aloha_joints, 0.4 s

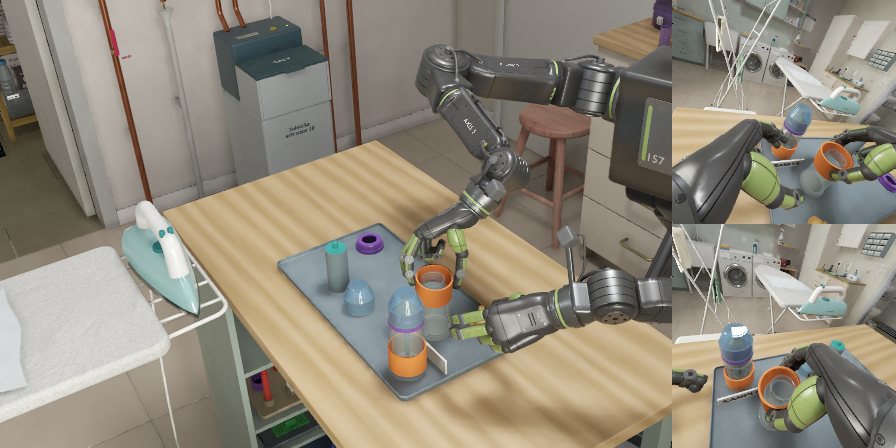R joints 109 40 -113 108 52 -81 137, 577 -197 937, 40 20 -90, 58 -81 8, 58, tips 15 9 124, 24 82 125, 6 82 125, -10 40 65, -22 39 59. L joints 70 19 -67 72 -90 37 -138, 606 -84 938, -20 -81 -55, -97 25 -1, 72, tips 15 -4 124, 24 -90 125, 6 -90 125, -10 -40 66, -22 -39 59. Torso joints 336. Base. Camera 1434 517 1774, -56 -63 -54, -71 70 -8
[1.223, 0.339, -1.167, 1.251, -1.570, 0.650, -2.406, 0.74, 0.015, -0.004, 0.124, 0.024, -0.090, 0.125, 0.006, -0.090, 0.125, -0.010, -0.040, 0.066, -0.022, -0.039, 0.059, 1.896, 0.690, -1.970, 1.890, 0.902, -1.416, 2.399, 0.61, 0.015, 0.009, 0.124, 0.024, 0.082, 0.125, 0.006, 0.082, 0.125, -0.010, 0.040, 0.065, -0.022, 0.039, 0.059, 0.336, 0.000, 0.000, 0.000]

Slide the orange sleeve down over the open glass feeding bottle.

[1.223, 0.339, -1.167, 1.251, -1.570, 0.651, -2.406, 0.75, 0.015, -0.004, 0.124, 0.024, -0.090, 0.125, 0.006, -0.090, 0.125, -0.010, -0.041, 0.066, -0.021, -0.039, 0.059, 1.883, 0.765, -1.956, 1.938, 0.862, -1.341, 2.462, 0.43, 0.019, 0.055, 0.111, 0.022, 0.057, 0.120, 0.005, 0.058, 0.118, -0.010, 0.040, 0.061, -0.020, 0.040, 0.055, 0.336, 0.000, 0.000, 0.000]
